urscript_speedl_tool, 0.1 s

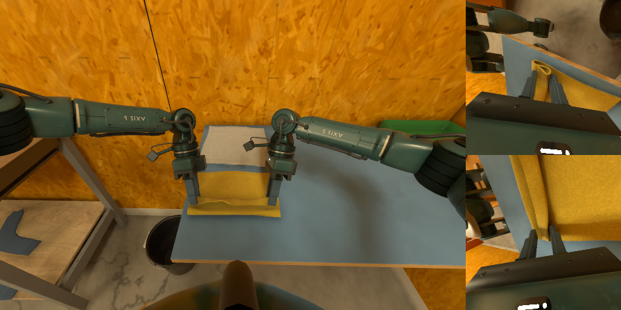R 105 414 302, -14 87 -47, 2 48 88, 26. L -105 415 306, 13 87 -48, 2 48 88, 26. Base. Camera 1246, 0 65 76, 100 0 0

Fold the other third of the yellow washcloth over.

speedl(in_tool([-0.001, -0.013, -0.005, -0.75, -0.07, -0.06]), a=5) # right
rq_move(166) # right
speedl(in_tool([0.009, -0.008, -0.002, -0.66, 0.04, 0.12]), a=5) # left
rq_move(166) # left
set_base([0.000, 0.000, 0.00])
